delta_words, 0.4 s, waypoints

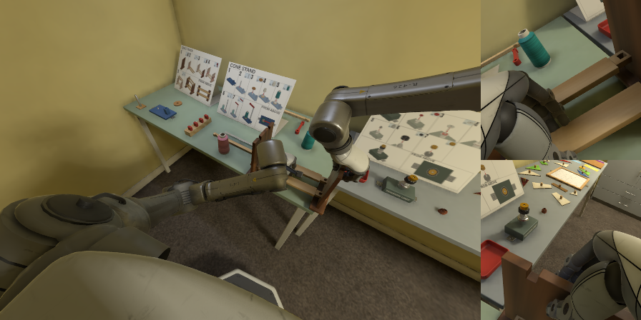R 330 433 336, 10 95 28, 86 6 -50, 6, tips 17 39 134, 25 62 135, 7 61 134, -11 61 131. L 184 549 387, 11 99 -9, -56 -1 -83, 30, tips 15 -28 134, 25 -74 135, 6 -75 135, -11 -75 131. Base. Head 23 49. Camera 613, 0 75 66, 100 0 0

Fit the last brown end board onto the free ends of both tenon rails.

R left 19 down 1 away 9 tipaway 0 close 6t504531487i497484492m499489494r500498499 L left 9 down 1 away 5 cw 1 close 15t500470490i498516495m500508497r500504499 B500500500
